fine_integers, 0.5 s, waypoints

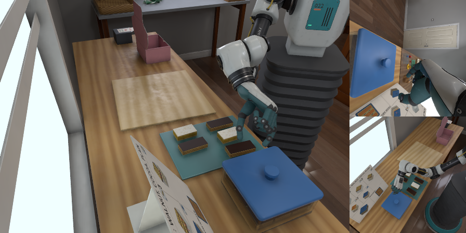R 627 -221 216, 67 -11 -73, 18 98 1, 31, tips 15 14 125, 15 76 125, 6 43 73, -10 41 64, -21 39 59. Base. Camera 1137 -301 647, -77 -19 -60, -24 97 -1
62662,-22115,21601,2221,23844,-682,3128,1541,1368,12455,1545,7644,12545,603,4348,7273,-1007,4051,6441,-2125,3938,5860,0,0,0

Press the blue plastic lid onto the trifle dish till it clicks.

62653,-22144,21670,2219,23853,-687,3919,1506,1010,12450,1518,8465,12541,648,4344,7441,-1009,4006,6601,-2062,3938,5957,2,6,2
